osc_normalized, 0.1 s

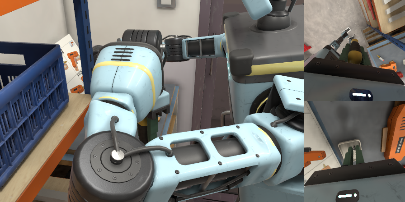R 570 -382 919, -1 0 -100, -100 2 1, 9. L 288 146 1154, -4 1 -100, 72 -70 -3, 29. Base. Camera 185 719 1571, 14 -86 -49, -99 -16 0

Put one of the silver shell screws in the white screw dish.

[0.000, 0.000, 0.000, 0.000, 0.000, 0.000, 0.64, 0.000, 0.000, 0.000, 0.000, 0.000, 0.000, 1.00, 0.000, 0.000, 0.000]
